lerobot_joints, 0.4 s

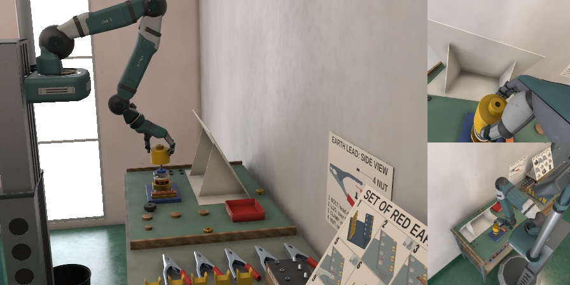R joints -2 64 143 -69 34, 390 43 180, 15 34 -93, 91 -41 0, 65, tips 16 5 125, 24 85 125, 7 84 125. Torso joints 903. Base. Camera 236 -1801 685, 18 95 -25, 98 -19 -1
{"j1.pos": -2.1, "j2.pos": 64.3, "j3.pos": 143.3, "j4.pos": -69.4, "j5.pos": 33.5, "grip.pos": 68, "thumb_x.pos": 15.6, "thumb_y.pos": 4.7, "thumb_z.pos": 124.6, "index_x.pos": 24.0, "index_y.pos": 84.7, "index_z.pos": 125.1, "middle_x.pos": 6.5, "middle_y.pos": 84.5, "middle_z.pos": 125.2, "t1.pos": 902.8, "forward.pos": 0.0, "left.pos": 0.0, "turn_left.pos": 0.0}

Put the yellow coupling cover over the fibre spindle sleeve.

{"j1.pos": -2.2, "j2.pos": 72.3, "j3.pos": 137.5, "j4.pos": -71.7, "j5.pos": 33.6, "grip.pos": 52, "thumb_x.pos": 16.7, "thumb_y.pos": 20.7, "thumb_z.pos": 124.5, "index_x.pos": 23.5, "index_y.pos": 77.6, "index_z.pos": 124.7, "middle_x.pos": 6.4, "middle_y.pos": 76.4, "middle_z.pos": 124.1, "t1.pos": 902.9, "forward.pos": 0.0, "left.pos": 0.0, "turn_left.pos": 0.0}
